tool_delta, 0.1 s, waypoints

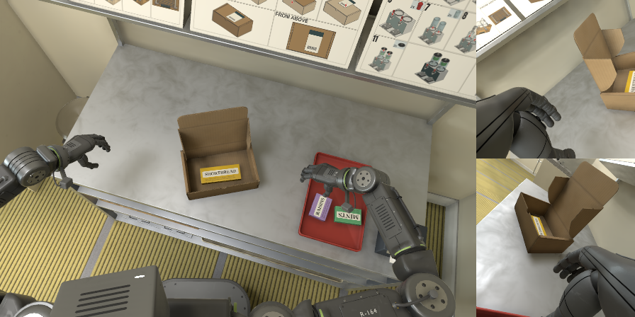R 250 978 324, -10 99 -4, -80 -6 60, 66, tips 13 0 104, 18 79 105, 3 79 105, -10 79 102, -23 80 90. L -359 878 373, 23 97 7, -47 17 -86, 39, tips 13 -13 104, 18 -65 105, 3 -66 106, -11 -66 103, -23 -68 92. Base. Camera 1829, 2 92 39, 100 -2 0

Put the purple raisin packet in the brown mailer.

R501437501509504476500t500501500i500499500m500499500r500499500l500499500 L500500500500500500501t500500500i500500500m500500500r500500500l500499500 B500499501
